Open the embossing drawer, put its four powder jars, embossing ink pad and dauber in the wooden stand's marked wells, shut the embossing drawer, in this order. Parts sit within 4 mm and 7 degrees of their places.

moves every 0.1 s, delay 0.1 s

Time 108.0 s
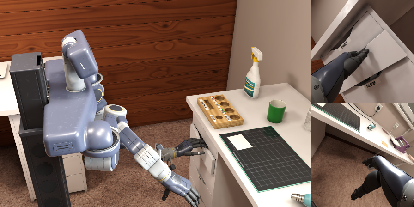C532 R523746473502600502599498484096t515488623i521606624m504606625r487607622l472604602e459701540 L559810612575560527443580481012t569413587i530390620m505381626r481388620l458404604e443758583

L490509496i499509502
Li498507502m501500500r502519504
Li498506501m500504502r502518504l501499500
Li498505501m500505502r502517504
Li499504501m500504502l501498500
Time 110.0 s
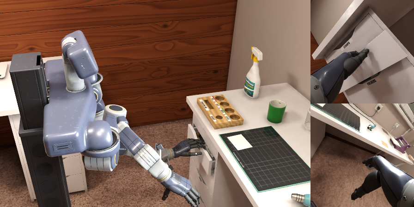C532 R523746473502600502599498484096t515488623i521606624m504606625r487607622l472604602e459701540 L556810611576559527444580480014t569413587i529388619m506380625r481387620l458403603e444760569

hold
Ll502500500e505499491
Li500501501l503501501e506498490
L496507498
L489506496498501505500e488502493
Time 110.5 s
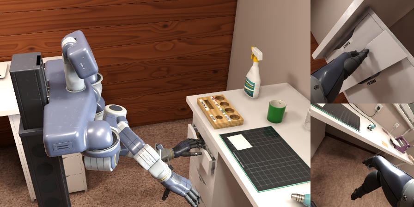C532 R523746473502600502599498484096t515488623i521606624m504606625r487607622l472604602e459701540 L556810611576560527444580480014t569413587i529388618m506380625r481387620l458403603e446759565

L481504494497501509500
L471503493497501511500l502502501
L465502492497501512500
L460501492496500513500
L457499491496500514500i501501500r503518505l501502500
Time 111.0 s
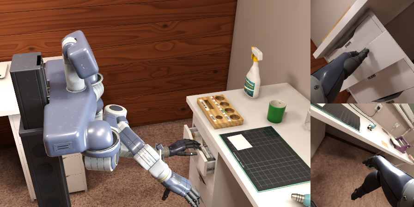C532 R523746473502600502599498484096t515488623i521606624m504606625r487607622l472604602e459701540 L549809609569568524436574478014t569413587i529387619m506380626r481386619l459404604e431761564

L453499490495500516500l500501500
L450498487494501517500
L449497485493501516500
L449497485494500515500l499499500
L449498486495500514500l499498499
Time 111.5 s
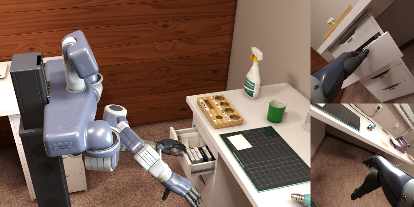C532 R523746473502600502599498484096t515488623i521606624m504606625r487607622l472604602e459701540 L524806603548586517419551473014t569413587i530388619m506380626r482387620l459406604e406756566

L449498487495500513500r502516505
L450497487495500513500i499500500
L450497487495499513500
L450497488495499513500t499499499m500501500r501514504
L451497488495499513500m500502501r501513503
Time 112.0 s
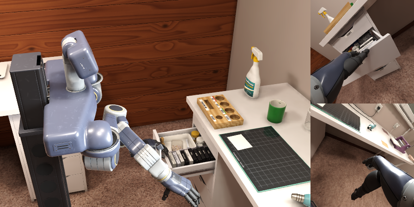C532 R523746473502600502599498484096t515488623i521606624m504606625r487607622l472604602e459701540 L498803596529595510410531470014t569413587i529388619m506379625r482390621l459404603e388747559

L451497488496499513500
L452497489496499513500t498498499r501512503
L456497490496499511500m500504502
L461498491496499509500t497497499m500505502r501511503
L469500493498498507500t499499500m500506502
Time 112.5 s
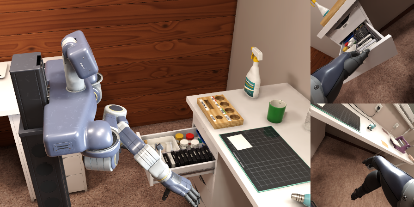C532 R523746473502600502599498484096t515488623i521606624m504606625r487607622l472604602e459701540 L475800590511599504406512470015t569413587i529388619m506377624r482391621l459404603e373733556

L476502495m500506502r501507502
L483504496t501501500r500506501
L488503498m499506503r500504501
L493497499r500503501
L497488500m499507503r500502501
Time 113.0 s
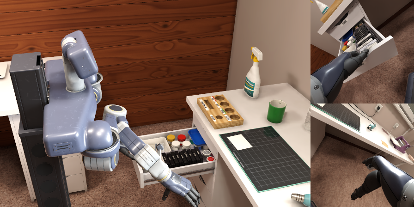C532 R523746473502600502599498484096t515488623i521606624m504606625r487607622l472604602e459701540 L465799588508600503406509468014t568412586i529388619m506378624r482393622l459404603e368724555

L501476501m499506502
L505468502m499500500r499500500
L504476501m500496499r499495498
L502490500m500495498r499494498
Lr500495498
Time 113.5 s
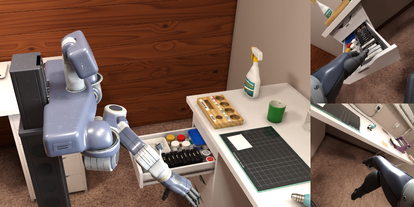C532 R523746473502600502599498484096t515488623i521606624m504606625r487607622l472604602e459701540 L466788588505600503406506468012t569413586i529388619m505383627r481393622l459404603e367723553

hold
hold
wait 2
L500501499
hold
hold
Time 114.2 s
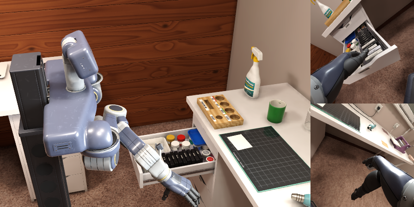C532 R523746473502600502599498484096t515488623i521606624m504606625r487607622l472604602e459701540 L467788588505600503406506468013t569413586i529388619m505380625r481388620l459404603e368723553

hold
Lt501501501m500501500
Lt506519513i497501502m500518503r501506502l500501501
Lt496552531i491503504m499552495r504537500l504517503
Lt465581537i489505505m500571467r507566477l514543493
Lt445580524i490506503m501554452r507563450l519554468
Lt455550510i494505502m502526459r506535451l514538457
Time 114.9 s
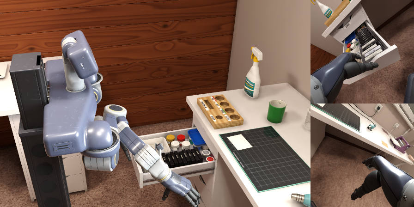C532 R523746473502600502599498484096t515488623i521606624m504606625r487607622l472604602e459701540 L467788588505600503406506468040t556472622i520390623m505444609r485441611l469434603e368724553

Lt477527497m501506480r503509470l508515466
Lt493511497m501502493r500501491l504501485
Lt492506498m500500494r500500495l502500494
L502498503499497500500t493491501i499507502r500499496l501499496
L506496508498490499500t495490501i499511501
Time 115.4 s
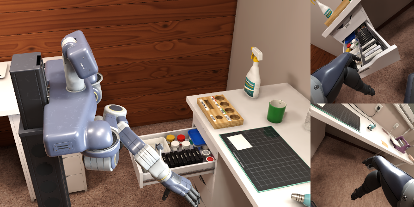C532 R523746473502600502599498484096t515488623i521606624m504606625r487607622l472604602e459701540 L467788588505600502406506467071t518512623i516395624m506457576r490461569l479461561e368723553

L510494512497484498500t499489501i500513501l500500499
L512493513497481498500t500495500i500505500
L512493514496481499500t500495500i500504500
L511494514496482499500t500490501i500509501m500500499r500500499l500500499
L511494513497482498500t500498500i500502500m500501500l500499500e525519492
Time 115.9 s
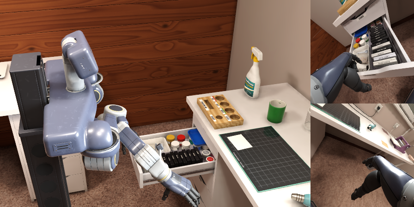C532 R523746473502600502599498484096t515488623i521606624m504606625r487607622l472604602e459701540 L473785595508600498420505440051t515498624i515408626m506456574r491460567l479461560e379733542

L511494513497482498500t500491500i500507500m500500499l500500499e523518499
L512493513497482499500t500503499i500497499m500500501l500500501e523519504
L512493513497482499500e525520504
L510494512497483498500t500505500e524518504
L508495510497485498500i500498500e521515505
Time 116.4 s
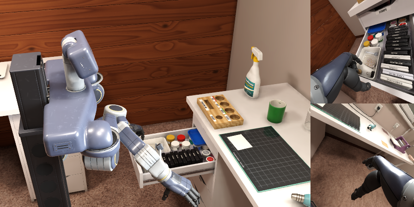C532 R523746473502600502599498484096t515488623i521606624m504606625r487607622l472604602e459701540 L479782602512599495445502416047t515495624i515411625m506456574r491460566l479461560e392744541

L507496508498489499500e516511505
L504497505499493500500
L502498502499496500500
hold
hold
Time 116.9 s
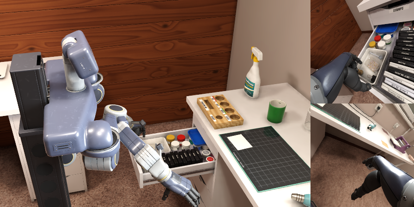C532 R523746473502600502599498484096t515488623i521606624m504606625r487607622l472604602e459701540 L482781606514599494459500409049t515497625i515410625m506456575r491460566l479461560e400749543

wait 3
L515505512498507498500t500496500i500506500
L531510525495514497500
L538511531494517496500t500496500
L538511531494517495500t500496500i500504500
L537510530494517495500t500496500
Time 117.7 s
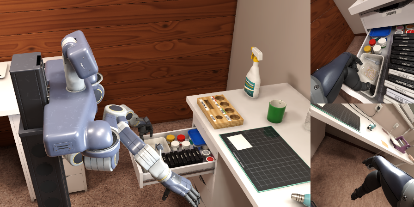C532 R523746473502600502599498484096t515488623i521606624m504606625r487607622l472604602e459701540 L493784614515598485444496417042t515493625i515415625m506456575r491460566l479461560e412757553

L537510530495517496500
L538511531495515496500t500497500i500505500m500500499l500500499
L539511532496511497500t500489499i501512499m500500497r499500498l500500498
L534509527498507498500t500498500i500502500m500500499r499500500l500500499
L527507521500503499500t500501500i500496500m500500501r500500501l500500501
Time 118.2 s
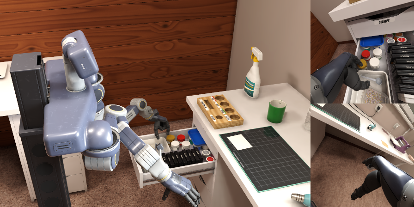C532 R523746473502600502599498484096t515488623i521606624m504606625r487607622l472604602e459701540 L514791630516594470423493437033t515487624i515422625m506456574r490460565l478461559e437760573

L518505514t500505500
L511503508501500500500
L504501503i500498500
L501500501
hold
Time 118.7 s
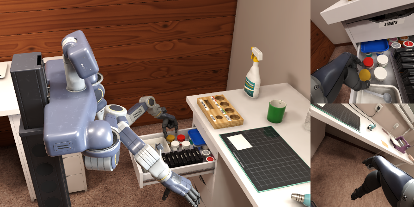C532 R523746473502600502599498484096t515488623i521606624m504606625r487607622l472604602e459701540 L524793637515594469421493440036t515488624i515418625m506456574r490460566l478461560e446758580

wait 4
L499499499
hold
hold
hold
L499506499
L498513499500500499500
L498515499
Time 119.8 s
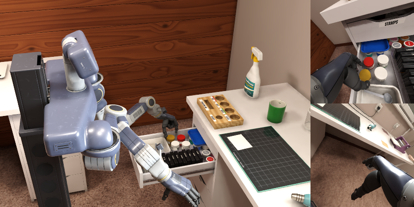C532 R523746473502600502599498484096t515488623i521606624m504606625r487607622l472604602e459701540 L524794637515594470421494439036t515488624i515418625m506456574r490460566l478461560e445758580

L499512500t500495500i500504500
L500508500i500505500
L500504500500500500500t500495500i500505500
Lt500496500i500505500
Lt500497500i500505500
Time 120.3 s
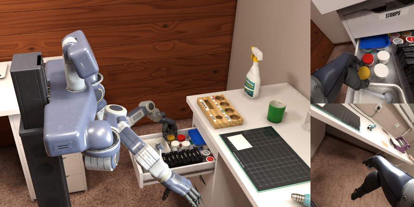C532 R523746473502600502599498484096t515488623i521606624m504606625r487607622l472604602e459701540 L523801637516594469421494439030t515484624i515422625m506456574r490460566l478461560e445759579

Lt500497500i500505500
Lt500498500i500502500l501500499
Lt501491499i501508499m500500498r500500498l501500498
L499498499t501485497i502514497m500500497r500500497l501500497
L499491499t501483497i502516497m500500497
L499482499t501482496i502518496m500500497r500500497l501500497
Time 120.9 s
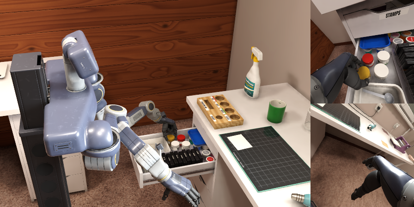C532 R523746473502600502599498484096t515488623i521606624m504606625r487607622l472604602e459701540 L523800638516594469421494439025t515481624i515425625m506456573r490460565l479461558e445759579

L500468499t501483497m500500497r500500497
L500457499m500500497l500500498
L501453499m500500497r500500497l500500498
L502452499500499500500
L506451497500498500500m500500497r500500497l500499498
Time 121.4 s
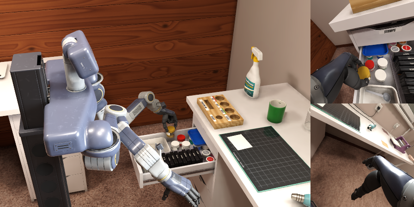C532 R523746473502600502599498484096t515488623i521606624m504606625r487607622l472604602e459701540 L524783637516594470421494439024t515480624i516426625m506456568r491460561l479461555e447758582

L509450496500496500500
L513450494499494500500m500500497r499499498l500499498
L516450493499493500500
L518450493500492500500
L518450493500492500500m500499498r500499499l500499499
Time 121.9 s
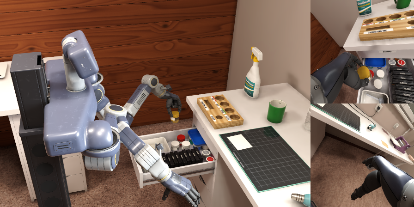C532 R523746473502600502599498484096t515488623i521606624m504606625r487607622l472604602e459701540 L529757635519594471427494432024t515480624i516426625m506456564r490459557l479459552e457753588

L521452493500492500500
L525454493500492500500
L532459494500492500500r500498499
L538465495500492500500
L543474496500492500500
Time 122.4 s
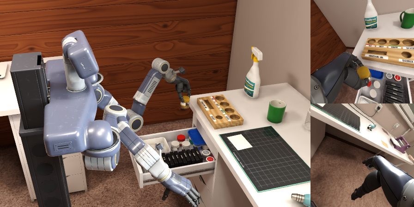C532 R523746473502600502599498484096t515488623i521606624m504606625r487607622l472604602e459701540 L543732632523594474438494422025t515480624i516426625m506455562r490458556l478458551e474741595

L547482497501493500500
L550491499501494500500
L552498500500495499500
L552504501500496499500
L550507502501496499500
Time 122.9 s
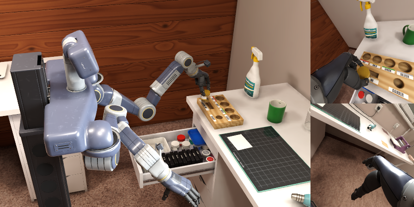C532 R523746473502600502599498484096t515488623i521606624m504606625r487607622l472604602e459701540 L569724632525594477448493415025t515480624i516426625m506455562r490457556l478458551e489725596

L544506501501496499500
L535505501
L524504501500498499500
L514502501
L506501500
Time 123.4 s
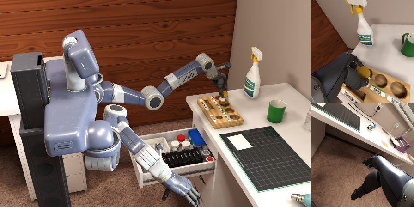C532 R523746473502600502599498484096t515488623i521606624m504606625r487607622l472604602e459701540 L591727633526594478453493412025t515480624i516426625m506455562r490457556l478458551e497709595

L502500499501500499500
hold
L499499499
hold
Lt502483497
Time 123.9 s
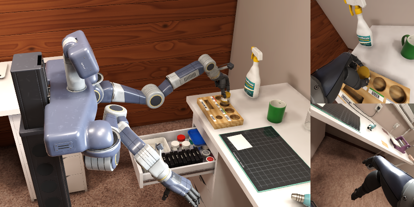C532 R523746473502600502599498484096t515488623i521606624m504606625r487607622l472604602e459701540 L593727633527594479454494412025t515480624i516426625m506455562r490457556l478458551e498708594

hold
hold
L499503501t502486497i501515497
L500508503t501492499i500509499
L500511502t501493499i500508499
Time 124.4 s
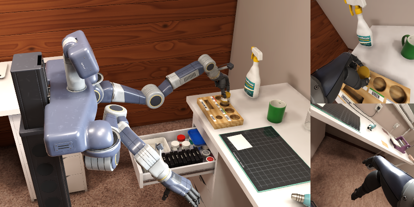C532 R523746473502600502599498484096t515488623i521606624m504606625r487607622l472604602e459701540 L593728633527594479454494412025t516480624i516426625m506455562r490457556l478458551e497708595

L499511500t500493499m500500501
L498510499
L499510499i501509499
L500509498t500491499i501511498
L500508498t500493499i501509499
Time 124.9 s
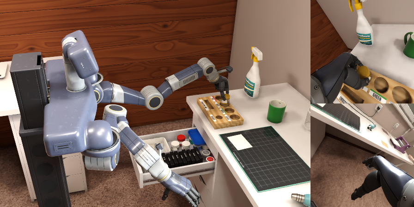C532 R523746473503600502599498484096t515488623i521606624m504606625r487607622l472604602e459701540 L593732634528594479454494412025t516480624i515425625m506455563r490457556l478458551e497710595

Lt500498500i500503500
L499507497t500501500i500498500
Lt500502500i500497500
L499502498t500504500i500496500
Lt500505500i500495500
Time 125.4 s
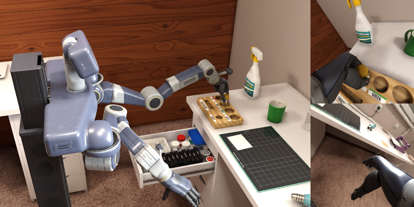C532 R523746473502600502599498484096t515488623i521606624m504606625r487607622l472604602e459701540 L593735634527594479453494412026t516481624i515424625m506455563r490457556l478458551e496711594

Lt499506500i500495500m500501505r500502504l500501501
Lt499505500m500500506r500501504l500502505
Lm500500506r500502507l500501504
Lm500500506l500501503
Lm500501505r500500504l500500502
